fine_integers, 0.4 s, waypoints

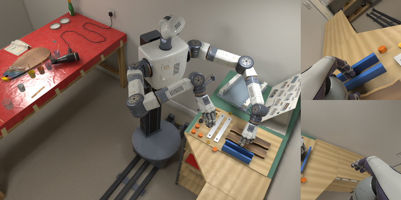R 552 -74 1223, 0 0 -100, 100 0 0, 96, tips 15 -12 123, 21 106 124, 4 106 125, -13 107 122, -28 104 102. L 667 183 940, -1 0 -100, -46 89 0, 39, tips 15 -20 124, 24 -74 125, 7 -74 125, -10 -40 66, -21 -39 60. Base. Camera 1120 -781 2296, -57 36 -74, 53 85 1
55181,-7354,122291,22208,22206,0,9600,1494,-1202,12307,2111,10564,12424,395,10633,12533,-1254,10668,12163,-2814,10436,10223,66714,18297,93952,7437,-30439,-47,3915,1509,-1988,12428,2396,-7377,12544,666,-7428,12523,-1024,-3999,6588,-2114,-3924,5972,0,0,0

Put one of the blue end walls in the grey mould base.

55105,-7310,122197,22216,22215,-4,9600,1492,-1200,12307,2112,10562,12425,393,10631,12533,-1256,10666,12164,-2815,10434,10224,68117,15959,92897,6202,-30766,72,3913,1502,-2001,12428,2391,-7360,12542,662,-7411,12519,-1030,-3987,6575,-2081,-3929,5987,1,0,2
